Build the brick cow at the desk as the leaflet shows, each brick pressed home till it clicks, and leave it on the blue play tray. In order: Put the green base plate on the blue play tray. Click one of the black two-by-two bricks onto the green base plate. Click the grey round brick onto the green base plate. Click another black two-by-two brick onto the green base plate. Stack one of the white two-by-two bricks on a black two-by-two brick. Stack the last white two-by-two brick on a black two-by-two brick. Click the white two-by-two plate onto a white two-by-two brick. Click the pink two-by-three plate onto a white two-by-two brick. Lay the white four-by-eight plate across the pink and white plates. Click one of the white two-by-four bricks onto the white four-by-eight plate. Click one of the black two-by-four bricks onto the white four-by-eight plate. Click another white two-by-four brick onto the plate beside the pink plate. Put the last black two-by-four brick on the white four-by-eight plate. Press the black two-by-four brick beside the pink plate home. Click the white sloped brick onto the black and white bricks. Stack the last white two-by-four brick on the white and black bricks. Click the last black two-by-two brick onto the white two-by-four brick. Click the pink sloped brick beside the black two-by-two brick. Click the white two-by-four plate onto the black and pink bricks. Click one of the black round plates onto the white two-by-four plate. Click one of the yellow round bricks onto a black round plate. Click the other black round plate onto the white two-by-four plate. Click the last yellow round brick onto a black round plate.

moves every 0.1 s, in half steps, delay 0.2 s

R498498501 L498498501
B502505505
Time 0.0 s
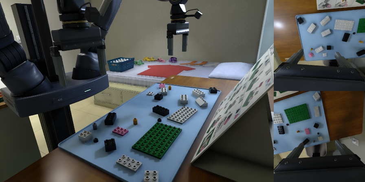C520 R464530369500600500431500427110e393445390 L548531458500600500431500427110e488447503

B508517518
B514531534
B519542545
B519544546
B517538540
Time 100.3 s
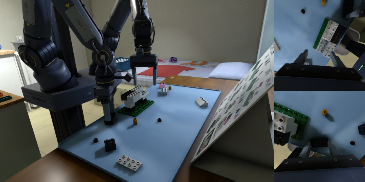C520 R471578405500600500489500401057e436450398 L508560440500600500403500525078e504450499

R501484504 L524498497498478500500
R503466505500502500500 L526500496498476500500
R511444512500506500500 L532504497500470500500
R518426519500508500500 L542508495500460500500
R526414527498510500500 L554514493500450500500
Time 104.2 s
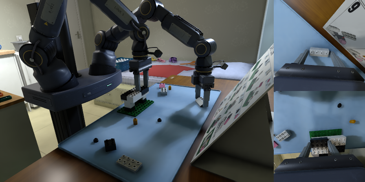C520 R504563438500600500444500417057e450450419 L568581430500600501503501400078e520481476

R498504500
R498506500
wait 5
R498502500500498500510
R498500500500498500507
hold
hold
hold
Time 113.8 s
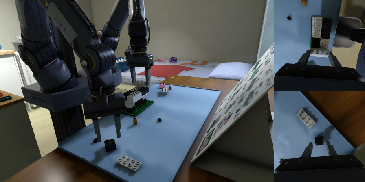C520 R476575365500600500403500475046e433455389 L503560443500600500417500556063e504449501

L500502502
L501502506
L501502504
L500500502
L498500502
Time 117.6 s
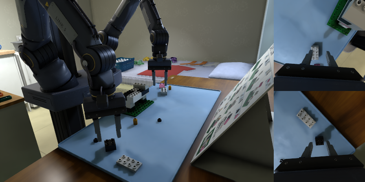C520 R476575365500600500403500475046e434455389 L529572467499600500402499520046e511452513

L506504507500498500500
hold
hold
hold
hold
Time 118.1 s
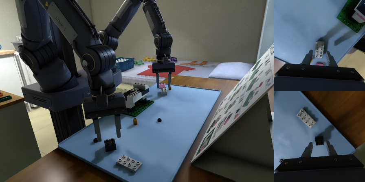C520 R476575365500600500403500475046e434455389 L533575471500600500401500513046e513454514

L498498500
L498498498
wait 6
L498510500
L498520498
L498526498
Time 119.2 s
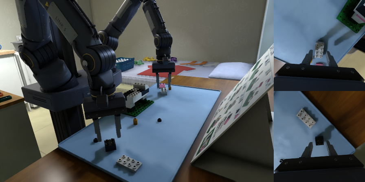C520 R476575365500600500403500475046e434455389 L533575471500600500401500513046e513454514

L500524500
L498518502
L498510502
hold
hold
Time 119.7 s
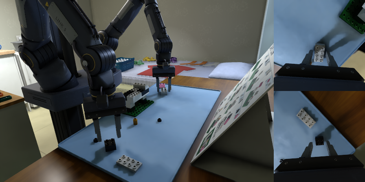C520 R476575365500600500403500475046e434455389 L533581471500600500401500513046e516457510

L500500500500500498460
L500500500500500498460
L498498500500500500460
hold
L498498500500500500460
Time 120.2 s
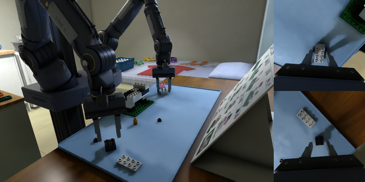C520 R476575365500600500403500475046e434455389 L533582470500600500401500513046e516457510

L498500502500500500469
L498496500
L496484499500502500500
L495468495
L490462490500502500500
L483462485500504500500
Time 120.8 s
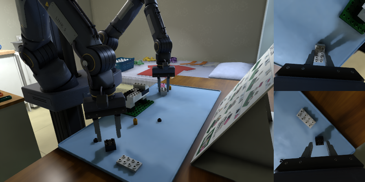C520 R476575365500600500403500475046e434455389 L532580470500600500401500514031e515456510

L472458473500508500500
L463448463500512500500
L455436450500514500500
L445430442500516500500
L441430437500516500500
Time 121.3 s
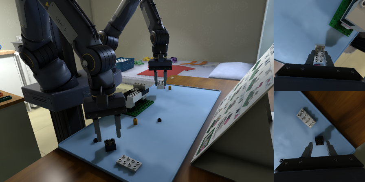C520 R476575365500600500403500475046e434455389 L527569464500600500402500519031e509451512

L436438432500518500500
L431460427500520502500
L426482422500522502500e499510449
L425496420500524500500
L425500420498524500500
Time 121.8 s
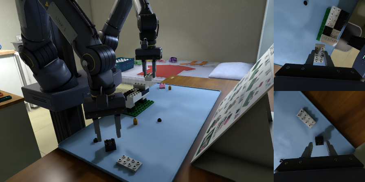C520 R476575365500600500403500475046e434455389 L512554448500600500406500534031e502446508

L434504432498518500500
L448510450498514500500
L461514461498512500500
L471514469500510500500
L477520476500506500500
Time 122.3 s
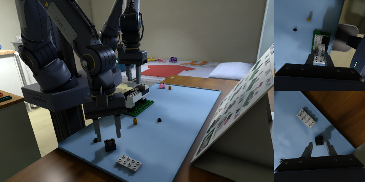C520 R476575365500600500403500475046e434455389 L496554430500600500413500549031e501450492

L482524481500504500500
L490518492
L496506499498502500500
hold
hold
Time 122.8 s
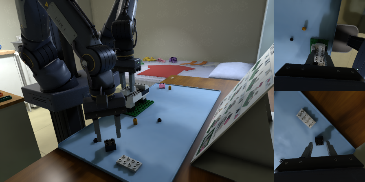C520 R476575365500600500403500475046e433455389 L489560423500600501417500555031e500454484

hold
hold
L501498504
hold
hold
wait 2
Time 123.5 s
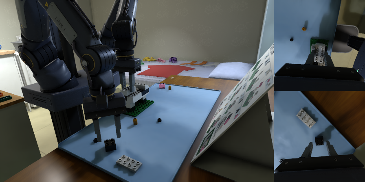C520 R476575365500600500403500475046e433455389 L489560423500600500417500556031e500453485

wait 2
L500504502
L500508500
L500508500
L498504498
R498510500 L498502502
R500520498 L501500506
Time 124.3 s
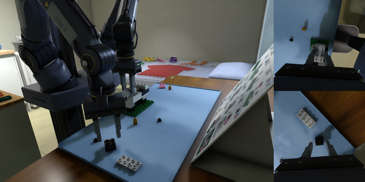C520 R476575365500600500403500475046e433455389 L489561423500600500417500556031e500454484

R500526498 L501500504
R498524500 L500500502
R498518502 L498500500
R498510502 L497502503
L497504503
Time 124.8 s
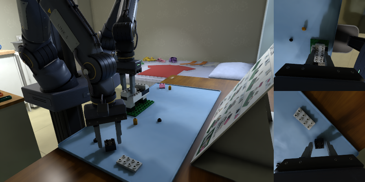C520 R476581364500600500403500475046e436458388 L489561423500600500417500556031e501454484

L498508502
L498516502
L498524502
L498524502
hold
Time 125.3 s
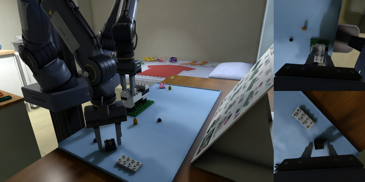C520 R476581364500600500403500475046e437459387 L489562423500600500417500556031e500454483

L498520502
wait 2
L498510502500500500510
R500498500500500500460 L498502502500500500508
R500498500500500500460 L498500502
R498498502500500500460
L498498502
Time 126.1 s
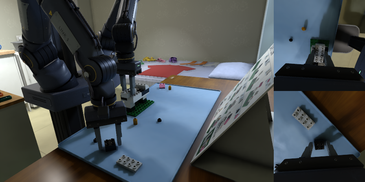C520 R476582364500600500403500475046e437459387 L489562423500600500417500556031e500454483

R498498502500500500467
hold
L500496502
L500482502
R500496502 L501466506500498500507
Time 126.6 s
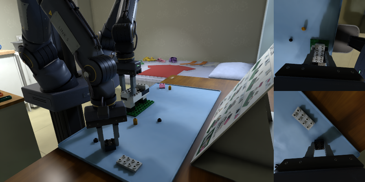C520 R476582364500600500403500475031e437459387 L489562423500600500417500556039e500454483

R499482506 L510464518500496500500
R502468508500498500500 L519472533500494500500
R503464516500496500500 L523486542500492500500
R505466523500492500500 L526496544500492500500
R509464541500486500500 L529500547500490500500
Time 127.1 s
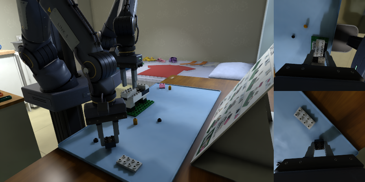C520 R476578365500600500403500475031e435457388 L491556426500600500416500554044e500451489

R512460557500482500500 L529498549500490500500
R519456578500476500500e484470532 L527498549500492500500
R522452591500470500500 L526500546500492500500
R523452595500468500500 L525500542500492500500
R523452597500468500500 L526500544500492500500
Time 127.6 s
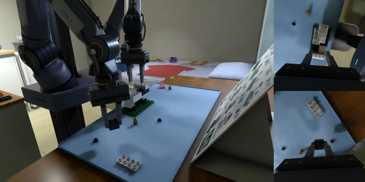C520 R479569377500600500407500462031e432450395 L499555438500600500412500547046e501448499

R523452597500468500500 L525498542500492500500
R523454595500468500500 L523500542500492500500
R524460601500466500500 L525504542500492500500
R524474601502466500500 L526512546502490500500
R523484597502468500500 L537522559502488500500
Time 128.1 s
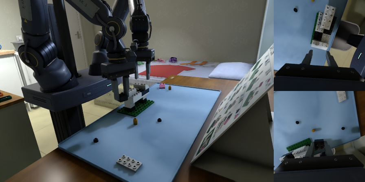C520 R485556401500600499422500437031e428443405 L506555449500600499409500540046e501446508

R521494586500472500500 L547532576500486500500
R514506566500478500500 L553538587500484498500
R509514543500486500500 L554542591500482498500
R502510518 L552540589500482500500
R499504506502498500500 L554540589500482500500
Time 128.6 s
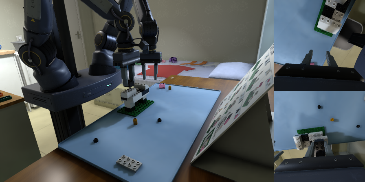C520 R491553424500600499442499419031e433443412 L516562465500600500404500530046e503446517

L551538585500484500500
R498500500500500500500 L547534576502486500500
L535526560502488498500
L523518542500490498500
R498498498 L511510522
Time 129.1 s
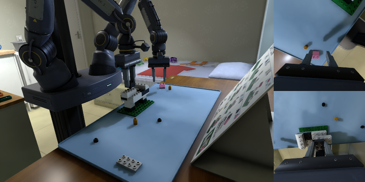C520 R491555427500600500444500417031e435443413 L529572486499600499401499516046e507449525

hold
hold
hold
hold
hold
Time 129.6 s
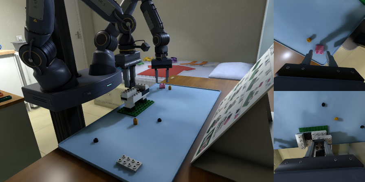C520 R492555427500600500444500417031e435443413 L534575493500600499401500511046e509450527

R498500498 L497498497
hold
hold
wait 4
R500504500
R500508498
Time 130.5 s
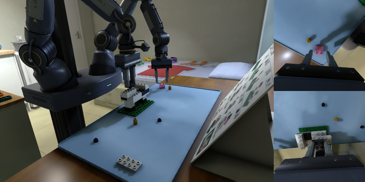C520 R491555427500600500444500417031e435443413 L533575493500600500401500511046e509450527

R502508498500498500500
R502504498
R498502500 L498510498
R495500503 L498522498
L500528498
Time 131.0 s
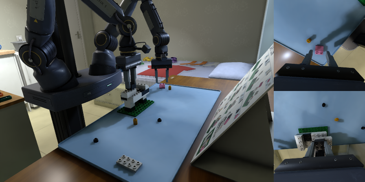C520 R492556426500600500445500417031e437444413 L534575493500600499401500511046e509450527

R498500500 L500526500502502500500
R500500498 L498518498
R497500497 L498510498500500500500
R496504499 L498504500
R498508500
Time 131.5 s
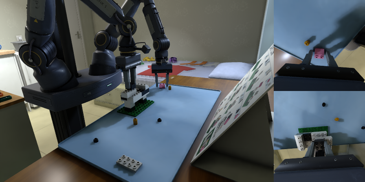C520 R492557426500600500445500417031e437444413 L534582492500600500401500511046e513454523

R498512500
R498518500
hold
hold
hold
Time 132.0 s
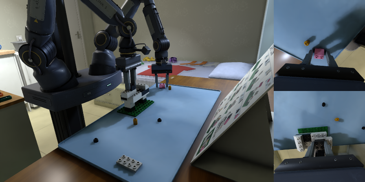C520 R492558426500600500445500417031e438444413 L533582492500600500401500511046e514454523

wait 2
R496506501500500500510
R498500500500500500508 L498498500500500500460
L498498500500500500460
L498496500500500500460
R496498501
L498498500500500500460
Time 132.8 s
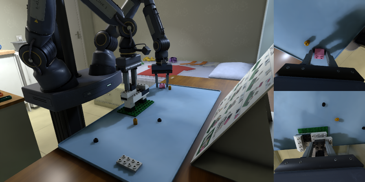C520 R492558426500600500445500417039e437445413 L534582492500600500401500511046e514454523

L498500500500500500469
R498496500 L498496498
R500480500 L495482497
R499464494500498500500 L492466491500502500500
R497462476500486500500 L489458486
R498472451500474500539 L485460479500504500500
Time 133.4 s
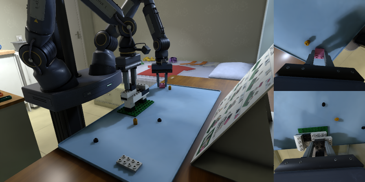C520 R492557426500600500445500417039e436444413 L534581492500600500401500511031e513453524

R497486427500460500500 L479460468500506500500
R497498411500452500500 L469456453500510500500
R495510401500446500500 L455452434500512500500
R495522403500446500500 L445452418500516500500
R495532403500446500500 L440452411500516500500
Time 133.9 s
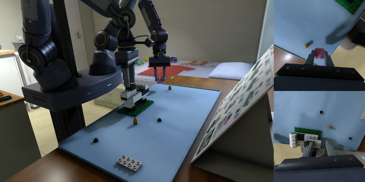C520 R492551415500600500464500407043e430444405 L530571487500600500401500515031e506448525

R498536404500446500500 L442452412500516500500
R497540400500444498500 L440450411500516500500
R497540402500444498500 L442452410500516500500
R495538403500444500500 L439456409500518500500
R496536405500446500500 L439460409498518500500
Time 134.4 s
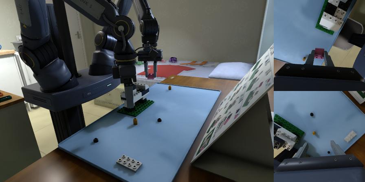C520 R491558389500600500511500401078e430451392 L516559465500600500404500528031e500444517

R498538404500446498500 L439466407498518500500
R498538404498446498500 L439472405500518500500e505514436
R499536408498448498500 L436480403500518502500
R497532419498452500500 L437490407500518500500
R496524435500462500500 L443510416498516500500
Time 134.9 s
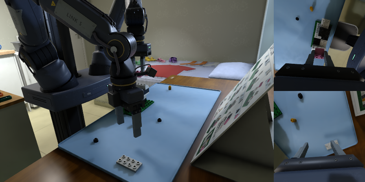C520 R491569361500600501561500421078e430463378 L499548438501600500410500545031e499445503

R499516455500474500500 L455530432498512500500
R499506478498486498500 L475542460498508500500
R501502494 L489542486
L498526500
L501508504
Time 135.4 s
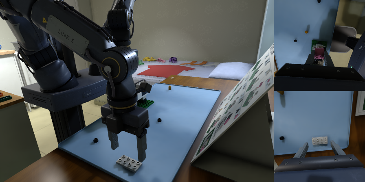C520 R490575346500600501581501441078e430473371 L487551419500600500416500555031e498452485

hold
hold
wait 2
R501498504 L501500504
R501496506 L501500506
hold
